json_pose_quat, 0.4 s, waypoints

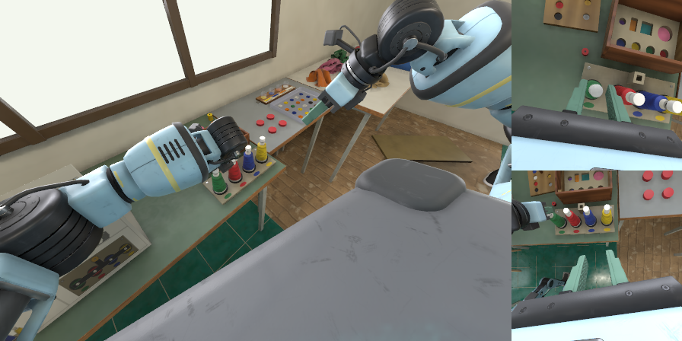R 414 -353 1122, 45 20 -87, 42 -91 1, 32. L 540 -106 943, 49 13 -86, 25 -97 0, 32. Base. Head -30 50. Camera 153 -39 1363, 56 -32 -77, -50 -87 0
{"right": {"position": [0.414, -0.353, 1.122], "rotation": [0.050, -0.945, -0.208, -0.249], "gripper": 0.032}, "left": {"position": [0.540, -0.106, 0.943], "rotation": [0.033, -0.957, -0.124, -0.259], "gripper": 0.032}, "base": [0.000, 0.000, 0.000], "head": [-0.525, 0.873]}

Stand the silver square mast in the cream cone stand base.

{"left": {"position": [0.530, -0.053, 0.992], "rotation": [0.015, -0.959, -0.065, -0.275], "gripper": 0.036}}
